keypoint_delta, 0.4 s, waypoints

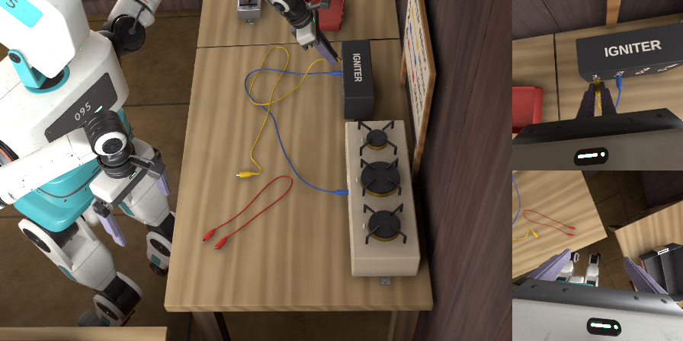R -337 1112 721, 0 100 0, -57 0 -82, 128. L 86 1377 1389, 47 88 -2, -3 0 -100, 13. Base. Camera 1430, -8 80 59, 100 10 0

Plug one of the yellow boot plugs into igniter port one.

R501500500 L516497499514493511514493486 B500500500
